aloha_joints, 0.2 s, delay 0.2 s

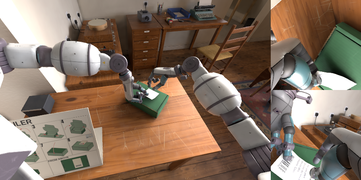R joints 76 14 -57 77 93 -67 -32, 687 190 892, -31 27 -91, 17 96 23, 3, tips 21 41 153, 24 75 155, 9 55 93. L joints 94 68 -91 118 -78 54 13, 593 196 896, 52 -67 -53, 74 3 68, 0, tips 22 -46 153, 25 -62 154, 9 -54 85. Torso joints 477. Base. Head 29 48. Camera 186 37 1437, 58 32 -75, 48 -88 0
[1.647, 1.193, -1.589, 2.055, -1.362, 0.941, 0.230, 0.00, 0.022, -0.046, 0.153, 0.025, -0.062, 0.154, 0.009, -0.054, 0.085, 1.322, 0.242, -1.000, 1.348, 1.616, -1.161, -0.554, 0.03, 0.021, 0.041, 0.153, 0.024, 0.075, 0.155, 0.009, 0.055, 0.093, 0.477, 0.000, 0.000, 0.000, 0.498, 0.846]

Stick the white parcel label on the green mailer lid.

[1.645, 1.184, -1.624, 2.040, -1.369, 0.911, 0.213, 0.00, 0.022, -0.052, 0.152, 0.025, -0.062, 0.154, 0.009, -0.054, 0.084, 1.311, 0.253, -1.018, 1.367, 1.617, -1.139, -0.552, 0.03, 0.020, 0.040, 0.154, 0.024, 0.075, 0.155, 0.009, 0.055, 0.093, 0.477, 0.000, 0.000, 0.000, 0.496, 0.844]
